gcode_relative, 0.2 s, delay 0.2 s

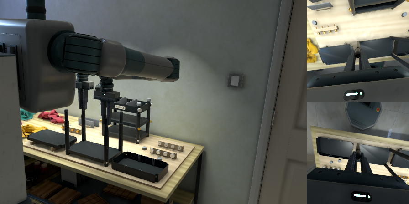R 442 91 1044, 0 0 -100, -25 97 0, 19. L 511 388 1044, 0 0 -100, 25 -97 0, 19. Base. Camera -410 -917 1511, 75 61 -26, 65 -76 5

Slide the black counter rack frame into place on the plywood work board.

T1 G91 G1 X0.1 Y0.0 Z-0.4 A0.0 B0.0 C0.0 S40.2
T2 G91 G1 X-0.8 Y-0.2 Z-1.1 A0.4 B0.0 C0.3 S40.2
